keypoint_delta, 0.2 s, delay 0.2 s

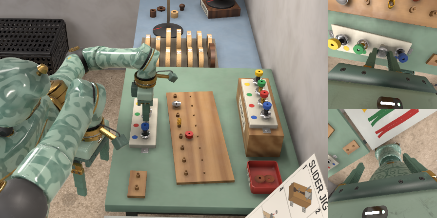R -157 783 780, 0 100 0, -32 0 -95, 110. L -51 948 1210, 0 100 1, -2 1 -100, 30. Base. Camera 1014, 0 61 79, 100 -1 0

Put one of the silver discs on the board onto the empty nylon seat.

R500500500 L500511500500499515500500484 B500500500
